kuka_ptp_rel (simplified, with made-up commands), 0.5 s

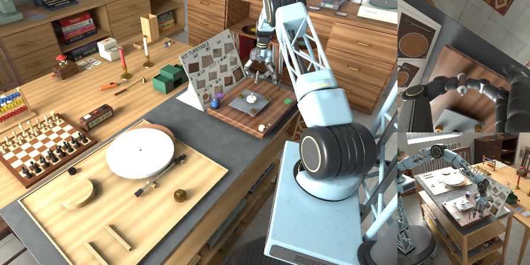R joints 61 61 -16 66 16 55 95, 367 -796 901, 0 0 -100, -99 -13 0, 12, tips 0 -21 158, 30 95 176, 0 14 160, -30 95 176. Torso joints 559. Base. Camera 215 576 1709, 26 -70 -67, -94 -33 -1

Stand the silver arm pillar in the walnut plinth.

PTP_REL {A1 0.01, A2 -0.02, A3 0.04, A4 0.02, A5 -0.05, A6 -0.01, A7 0.03}
GRIP(30.2)
SET_thumb({thumb_x 0.0, thumb_y -10.7, thumb_z 1.7})
SET_index({index_x 0.0, index_y 15.1, index_z -8.1})
SET_middle({middle_x 0.0, middle_y 12.7, middle_z 1.5})
SET_ring({ring_x 0.0, ring_y 15.4, ring_z -7.9})
